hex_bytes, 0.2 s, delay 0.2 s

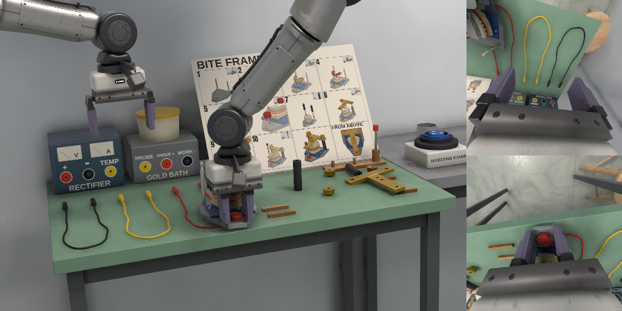R -24 458 1274, 0 100 1, -96 0 -28, 33. L -226 284 1312, 0 100 0, -95 0 -30, 94. Base. Camera 1337, -2 26 96, 100 6 0

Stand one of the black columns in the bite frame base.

800801734800800800A5F800800800800800800000800800800
